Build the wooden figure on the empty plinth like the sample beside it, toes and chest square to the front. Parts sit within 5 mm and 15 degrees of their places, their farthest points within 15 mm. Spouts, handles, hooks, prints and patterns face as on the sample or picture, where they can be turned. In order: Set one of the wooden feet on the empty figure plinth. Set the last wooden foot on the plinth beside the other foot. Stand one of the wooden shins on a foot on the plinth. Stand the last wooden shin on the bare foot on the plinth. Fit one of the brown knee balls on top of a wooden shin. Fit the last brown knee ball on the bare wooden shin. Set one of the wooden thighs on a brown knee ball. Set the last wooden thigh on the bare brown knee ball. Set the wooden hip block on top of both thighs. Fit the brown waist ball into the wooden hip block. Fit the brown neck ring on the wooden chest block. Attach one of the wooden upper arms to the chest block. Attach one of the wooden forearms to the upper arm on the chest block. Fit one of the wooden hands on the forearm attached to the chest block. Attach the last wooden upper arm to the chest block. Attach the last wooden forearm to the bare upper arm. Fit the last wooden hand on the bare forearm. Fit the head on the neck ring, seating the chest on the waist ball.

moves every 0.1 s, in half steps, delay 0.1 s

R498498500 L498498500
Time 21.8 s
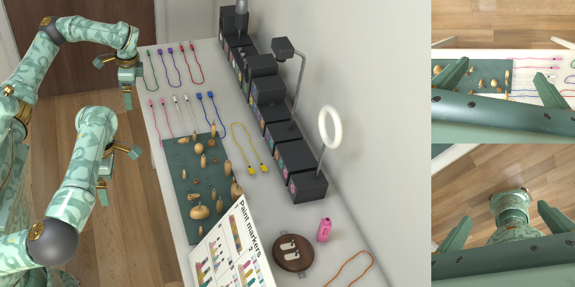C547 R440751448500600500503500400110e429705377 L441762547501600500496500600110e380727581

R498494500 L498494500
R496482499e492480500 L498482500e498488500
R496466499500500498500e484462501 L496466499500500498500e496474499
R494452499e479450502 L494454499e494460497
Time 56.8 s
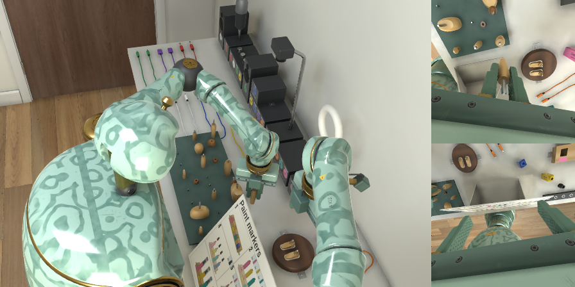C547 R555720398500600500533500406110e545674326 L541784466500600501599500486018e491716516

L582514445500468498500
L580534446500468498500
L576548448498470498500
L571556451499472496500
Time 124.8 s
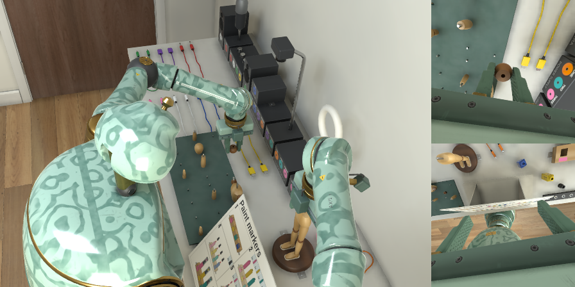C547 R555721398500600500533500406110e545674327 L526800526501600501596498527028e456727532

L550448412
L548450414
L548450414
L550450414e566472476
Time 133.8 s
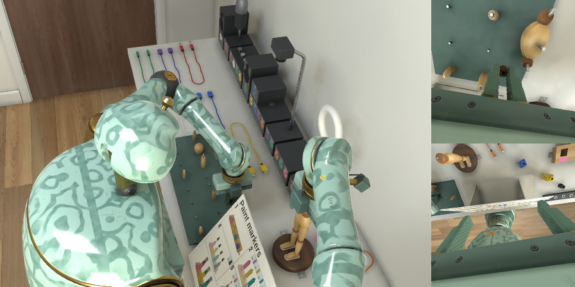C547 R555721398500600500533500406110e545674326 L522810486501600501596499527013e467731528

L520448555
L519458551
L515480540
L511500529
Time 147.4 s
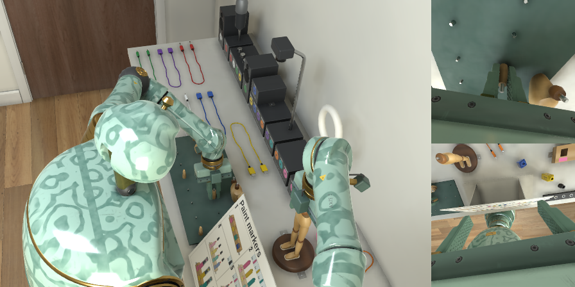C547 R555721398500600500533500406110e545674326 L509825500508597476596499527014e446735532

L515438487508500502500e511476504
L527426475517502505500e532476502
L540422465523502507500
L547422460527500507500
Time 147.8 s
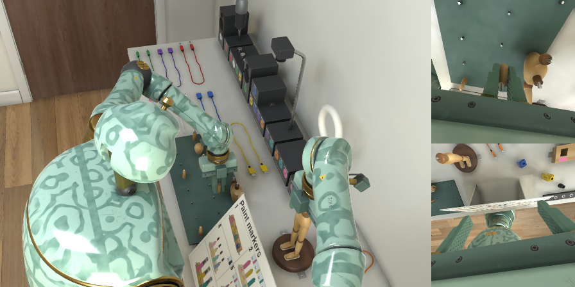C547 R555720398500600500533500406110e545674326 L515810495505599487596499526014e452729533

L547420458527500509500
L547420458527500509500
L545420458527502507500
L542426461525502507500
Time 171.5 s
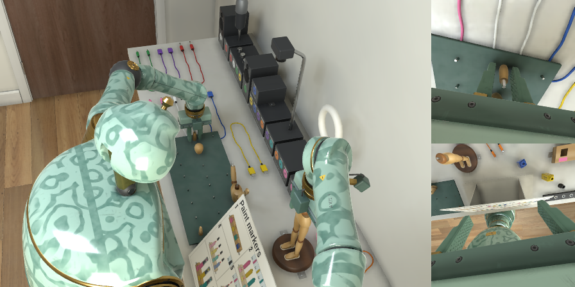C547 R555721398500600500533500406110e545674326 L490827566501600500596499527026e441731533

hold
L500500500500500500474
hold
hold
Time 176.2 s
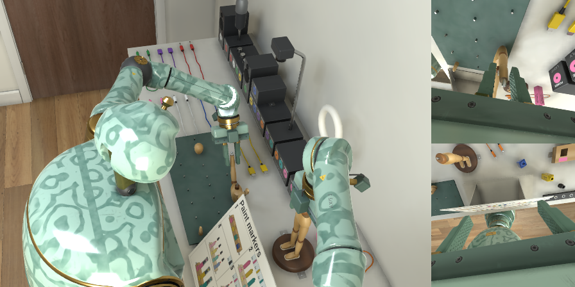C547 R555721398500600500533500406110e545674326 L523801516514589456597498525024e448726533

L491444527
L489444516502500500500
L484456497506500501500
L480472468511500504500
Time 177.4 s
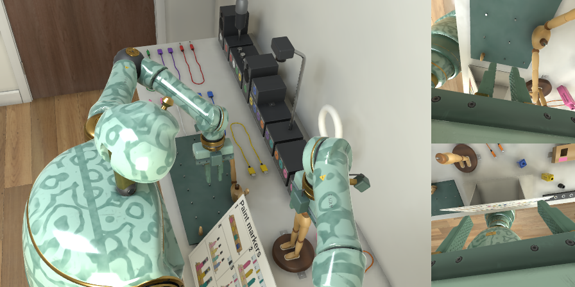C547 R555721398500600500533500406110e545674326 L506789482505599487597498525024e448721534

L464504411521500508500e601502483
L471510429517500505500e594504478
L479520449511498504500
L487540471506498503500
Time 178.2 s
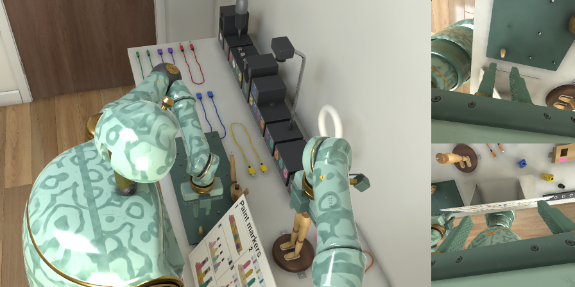C547 R555721398500600500533500406110e545674326 L499806465500600501597499526024e470730527

L500560498
L500548500
L498530500
L498514500
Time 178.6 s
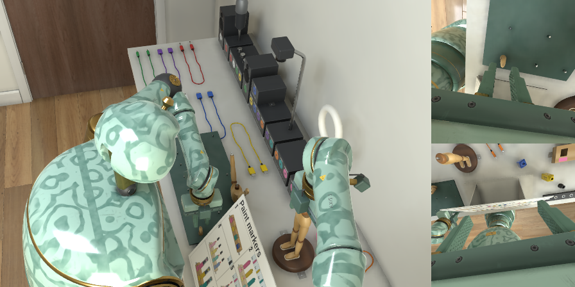C547 R555721398500600500533500406110e545674326 L499816465500600501597499526024e471737526

hold
hold
hold
L500506500
L500514498
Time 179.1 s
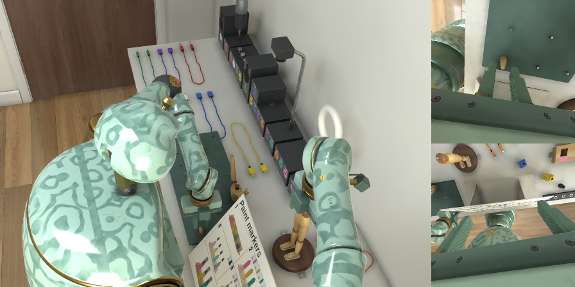C547 R555721398500600500533500406110e545674326 L499817465501600501597499526024e470737526

L500528498
L500538498
L500538500
L500530500
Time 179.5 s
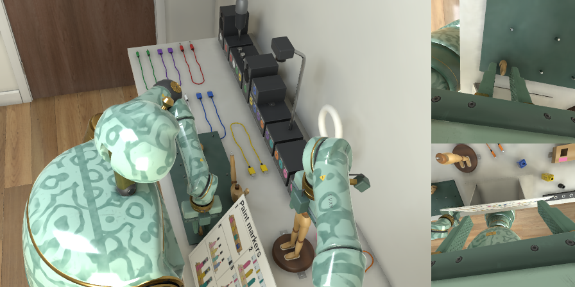C547 R555721398500600500533500406110e545674326 L499825465500600501597499526024e471741524

L500522500
L500516500
hold
hold
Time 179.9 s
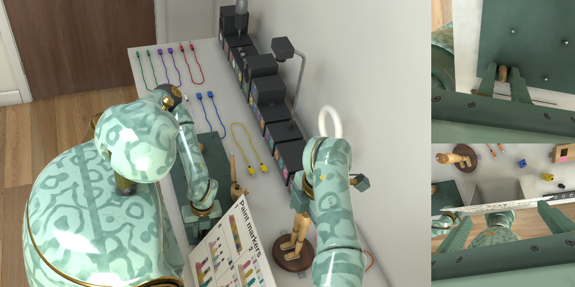C547 R555721398500600500533500406110e545674326 L499828465500600501597499525024e471743523

hold
L500500500500500500476
hold
hold
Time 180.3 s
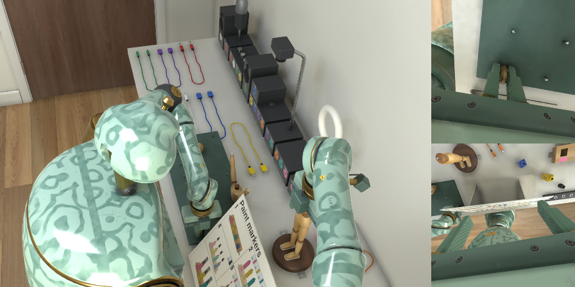C547 R555721398500600500533500406110e545674326 L499828465500600501597499525012e471743523

hold
L500494500
L500482500
L498464500
L498446500
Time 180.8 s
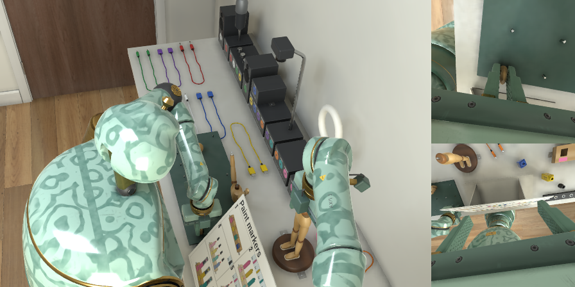C547 R555721398500600500533500406110e545674326 L499824465501600501597499526012e470741524

L500432500
L500426500
L498422500
L500422500
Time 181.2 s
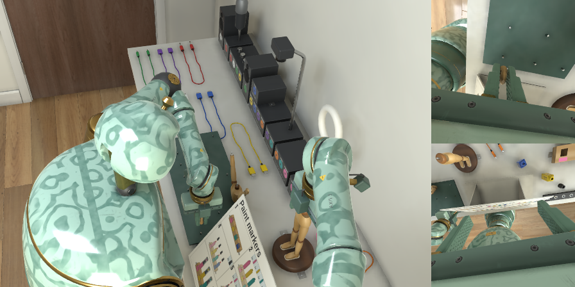C547 R555721398500600500533500406110e545674326 L499809465501600501597499526012e470733527

L500422502
L499426504
L505436515496500499500
L512454533492500498500
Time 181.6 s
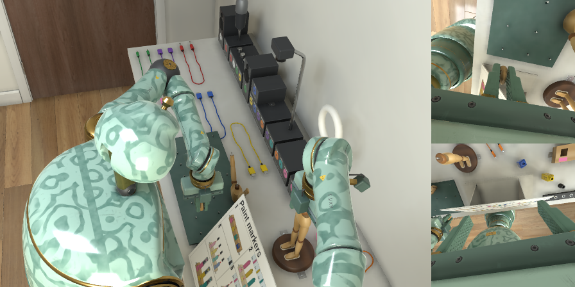C547 R555721397500600500533500406110e545674326 L500793466501600499597499526012e467723530

L519472557486500497500
L528486577483500495500
L533490590481500494500
L534490594479500494500
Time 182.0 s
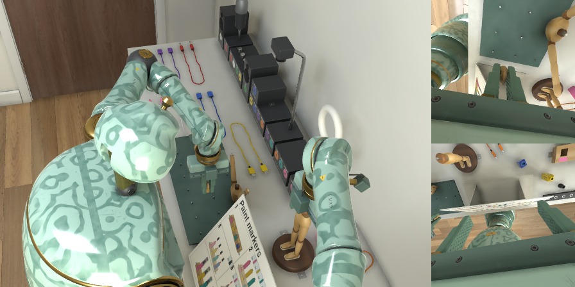C547 R555721398500600500533500406110e545674326 L505789482504599487597500526012e449721534

L534490594479500494500
L534490594479500492500
L534490596479502492500
L534488596479502494500
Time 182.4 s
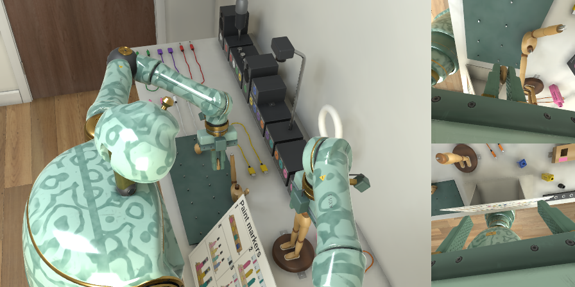C547 R555721398500600500533500406110e545674326 L513786502509595471597499525012e439720534

L531490590481500494500
L530490583483500495500
L526496566487500495500
L520508545491500496500
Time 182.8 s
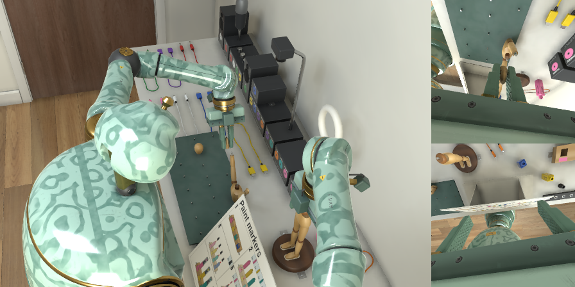C547 R555721398500600500533500406110e545674326 L519785520512590458597499525012e442721534

L512516521494500497500e518502500
L508520502
L503516494
hold
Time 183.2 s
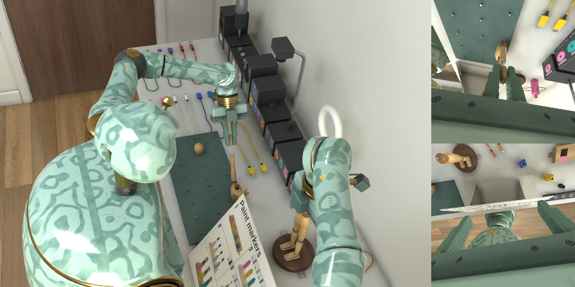C547 R555721398500600500533500406110e545674326 L521788522513589455597499525012e445722534

hold
hold
L501508494
L502516488500502500500
L502518488
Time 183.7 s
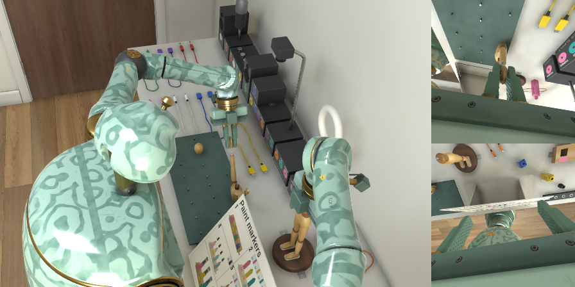C547 R555721398500600500533500406110e545674326 L521790521513589455597499525012e446723534

L502516490
L502518490
L502518490
L502518490
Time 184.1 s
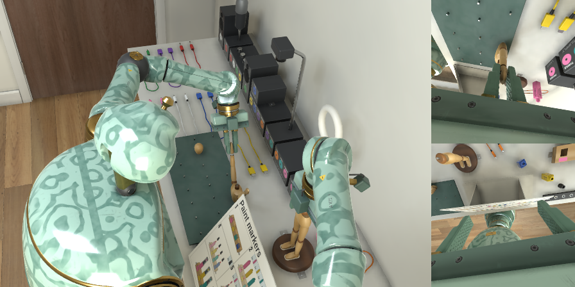C547 R555720398500600500533500406110e545674326 L522794519513589455597498524012e447724534

L502518488
hold
L500512492
hold
hold
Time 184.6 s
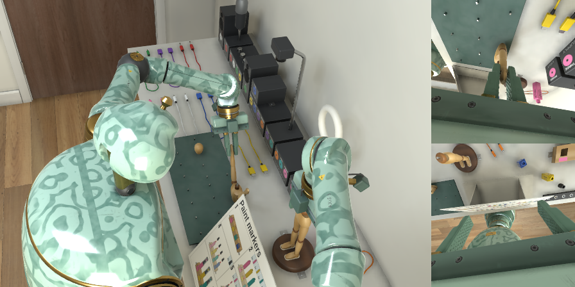C547 R555721398500600500533500406110e545674327 L522795519513589456597498525012e447724534

L499506496
L498500498498500502510
L498498500
hold
L498498500
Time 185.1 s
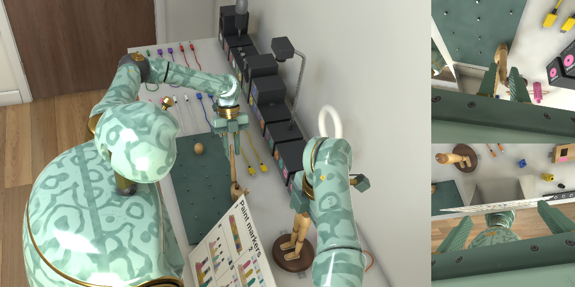C547 R555721398500600500533500406110e545674326 L522795519512588455597499524022e447724534

L498498500
L499490504
L498478510
L494462519
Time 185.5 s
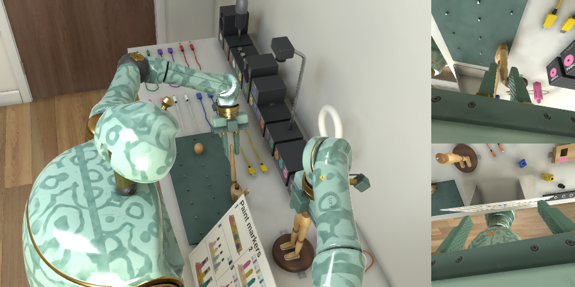C547 R555721398500600500533500406110e545674326 L522794519513588455597499525022e447724534

L490452529502502500500
L486458530504506501500
L480476527508512502520
L474498528512520502500
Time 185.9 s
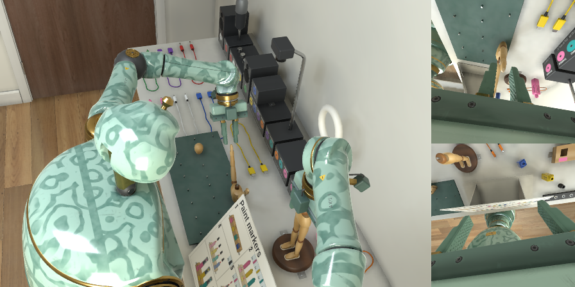C547 R555720398500600500533500406110e545674326 L520785525511589456598499522023e444721534

L470516531516524503500
L465530534518528503500
L462538535520530502500
L462540535520530500500
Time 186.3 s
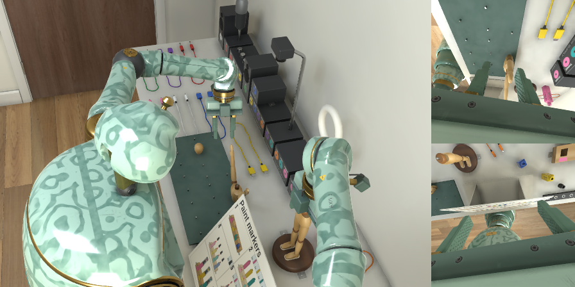C547 R555721398500600500533500406110e545674326 L513789532502594466600499503042e443722534

L462540535519530498500
L462540535519530498500
L462540535521530496500
L464540536521530496500
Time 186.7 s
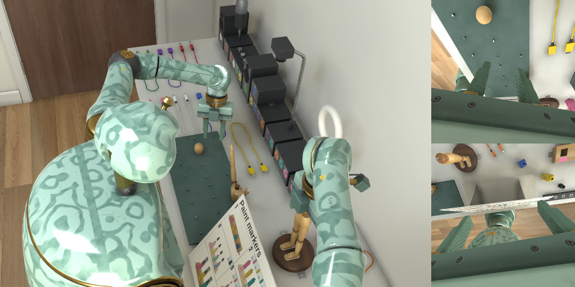C547 R555721398500600500533500406110e545674326 L505798540497598480598499480042e439723534

L467538534520530494500
L467536532518528493500
L470536531516526493500
L477538524513520494500
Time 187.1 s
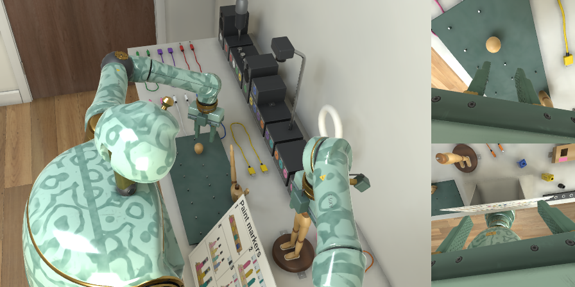C547 R555721398500600500533500406110e545674326 L498807547498600495591500459042e434724534

L484538517509514496500
L492534509
L497526504502502498500
hold
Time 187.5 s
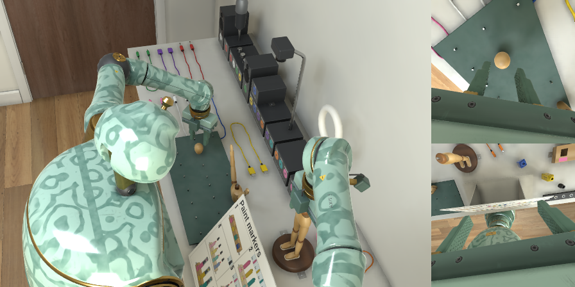C547 R555721398500600500533500406110e545674326 L495815551500600500587500451042e434726533

L500502500
hold
hold
L498510500e508496502
L498522500
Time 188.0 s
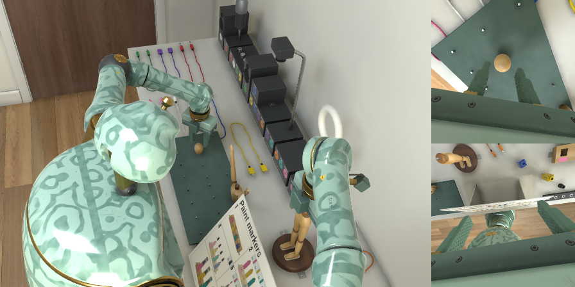C547 R555721398500600500533500406110e545674326 L495816551501600501587500451042e434726534

L500532502
L498538500
L498532500
L500522498
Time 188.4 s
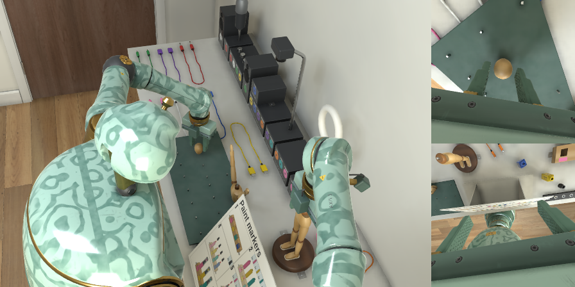C547 R555721398500600500533500406110e545674326 L495823551501600501587500451042e438728533

L500512500
hold
hold
L498498500500500500460
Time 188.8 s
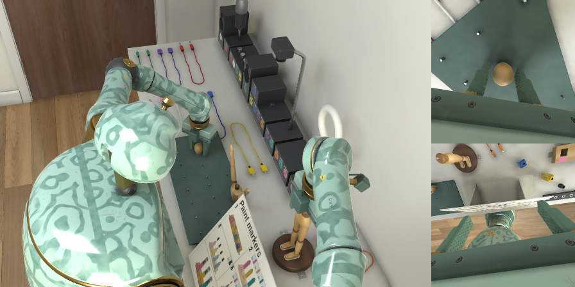C547 R555721398500600500533500406110e545674326 L495826551501600501587500451042e438729533

L498498500500500500460
L500498498500500500470
hold
L500498500
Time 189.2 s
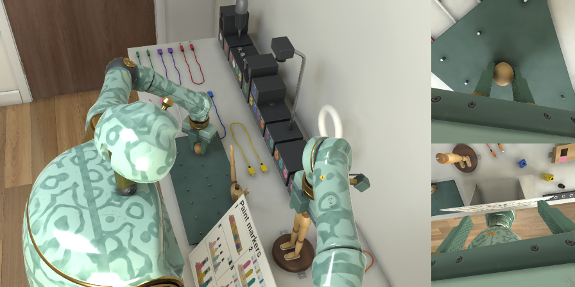C547 R555721398500600500533500406110e545674326 L495825551501600501587500451030e438729533

L500488500
L500474498
L506454491500504500500
L512436480500510500500
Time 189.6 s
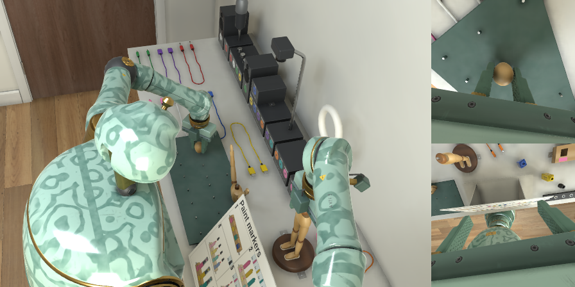C547 R555721398500600500533500406110e545674326 L495822550501600501587500451030e436727534

L524424460500518500500
L533422445500524500500
L539420438498528502500
L539420438498528502500
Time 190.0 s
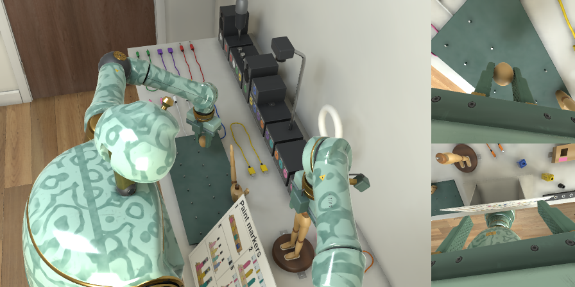C547 R555721398500600500533500406110e545674326 L501806541501600501579500438030e434723534

L539422438500528500500
L539424436500528500500
L539432436500530502500
L539446436500530502500
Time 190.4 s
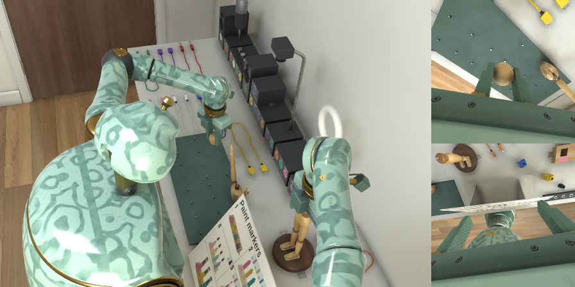C547 R555720398500600500533500406110e545674326 L509789528501600501564500423030e439721534

L544472429498532500500e557490499
L548500422498534500500
L550524420500536500500
L548540422500536500500
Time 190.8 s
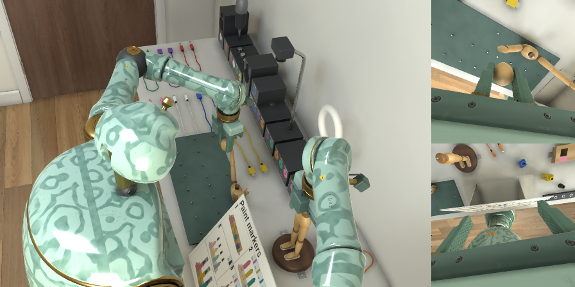C547 R555721398500600500533500406110e545674326 L519785512501600501543500410030e453721533

L537550436500528500500
L525552454498520498500
L513544476498510498500
L504530491
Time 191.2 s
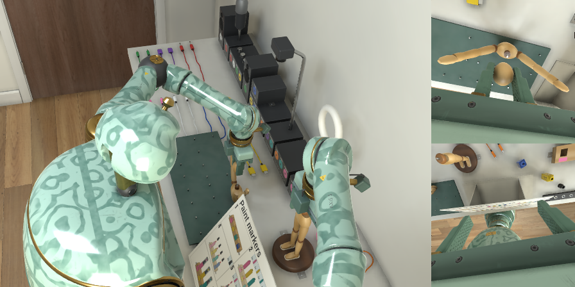C547 R555721398500600500533500406110e545674326 L527796500500600500525500403030e463726531

L500514498
L500504500
hold
hold
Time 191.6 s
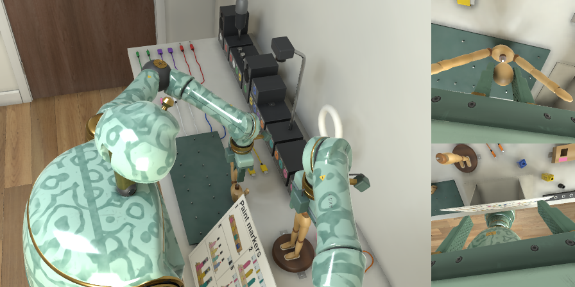C547 R555721398500600500533500406110e545674326 L527799500501600500525500403030e464727530

L498508500
L498516500
L498524500
L500526500
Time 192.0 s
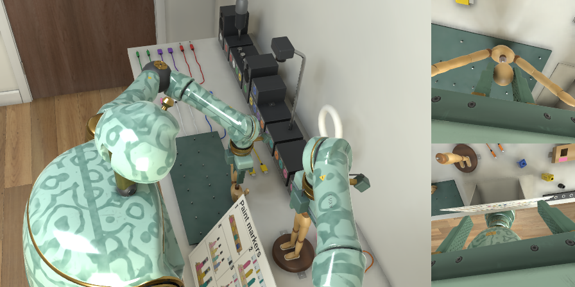C547 R555721398500600500533500406110e545674326 L527802500501600500525500403030e464729530

L500522500
L500516500
L498516500
L498518500
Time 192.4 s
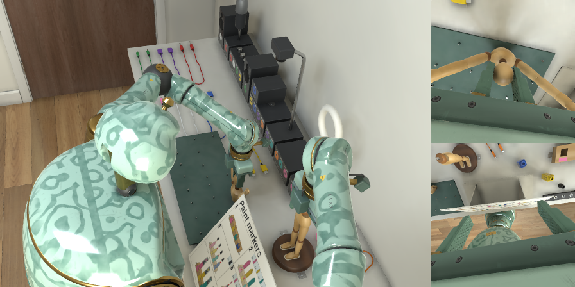C547 R555720398500600500533500406110e545674326 L527806500501600500525500403030e464731530

L498520500500502500500
L498520500
L498516500
L498514500
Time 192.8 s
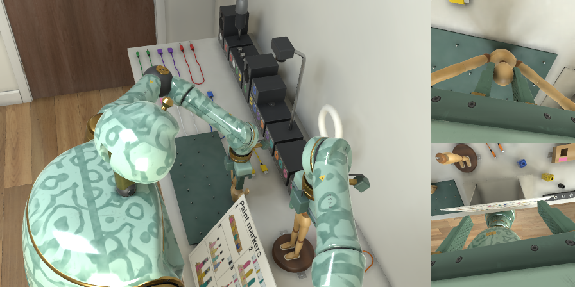C547 R555720397500600500533500406110e545674326 L527808500501600501524500403030e465732529

hold
hold
L498504500
L498490498
L505462493
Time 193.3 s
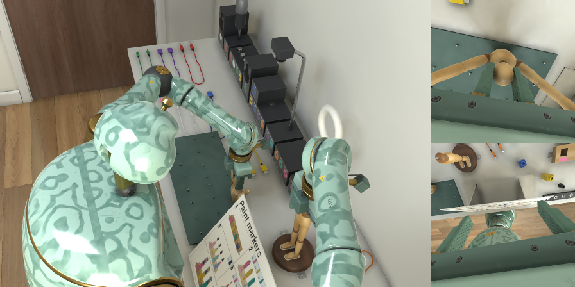C547 R555721398500600500533500406110e545674326 L527808500501600501524500403030e465732529

L516434483
L527422467
L540422453
L545420446
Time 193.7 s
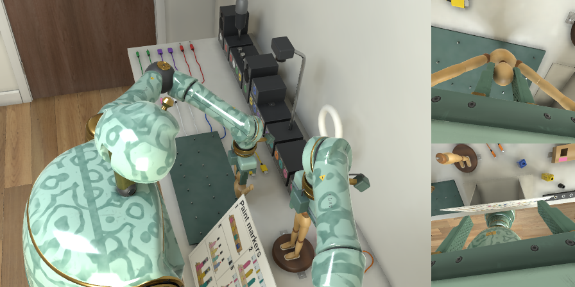C547 R555720398500600500533500406110e545674326 L531795495501600500524500403030e471726528

L546420444500498500500e560454475
L545420446
L545420446
L545420446
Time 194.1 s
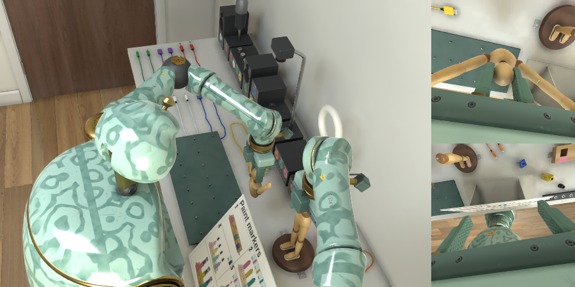C547 R555720398500600500533500406110e545674326 L541778483501600500525500403030e483716522

L547422446502500498500
L545422446
L545420446
L545420446
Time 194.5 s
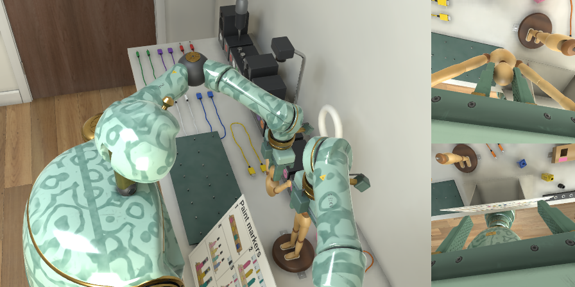C547 R555721398500600500533500406110e545674326 L552760471501600501525501403030e495705512

L545422446
L545422446
L545422446500498498500
L540428451
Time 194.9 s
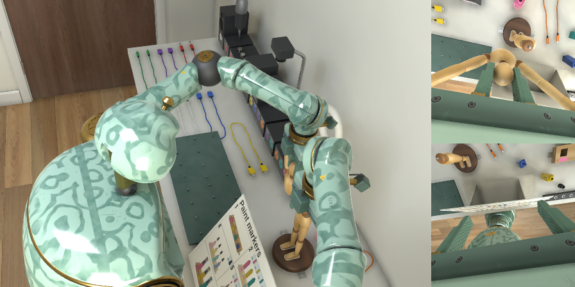C547 R555721398500600500533500406110e545674326 L562743459501600501525501403030e503695498

L535440458
L527464469
L519488477
L509506487
